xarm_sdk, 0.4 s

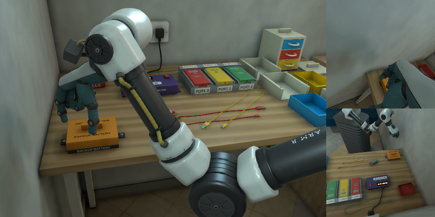R 598 -212 154, 4 17 -98, 97 -26 0, 45, tips 15 4 124, 15 84 125, 6 44 74, -10 40 66, -21 39 60. Base. Camera 295 198 467, 24 -83 -50, -96 -29 2
arm.set_servo_cartesian([598.0, -211.6, 154.1, -179.9, -10.1, 75.0])
arm.set_gripper_position(397)
arm.move_thumb(15.2, 4.0, 124.4)
arm.move_index(15.4, 83.9, 125.4)
arm.move_middle(5.8, 43.8, 74.2)
arm.move_ring(-9.9, 40.4, 66.4)
arm.move_little(-21.4, 39.1, 59.8)
base.move(0.0, 0.0, 0.0)

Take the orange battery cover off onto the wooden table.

arm.set_servo_cartesian([614.0, -283.8, 133.3, -179.6, -26.7, 50.9])
arm.set_gripper_position(175)
arm.move_thumb(15.2, 22.1, 124.4)
arm.move_index(15.4, 68.4, 125.3)
arm.move_middle(5.8, 43.5, 74.8)
arm.move_ring(-9.9, 40.6, 66.1)
arm.move_little(-21.2, 39.1, 59.4)
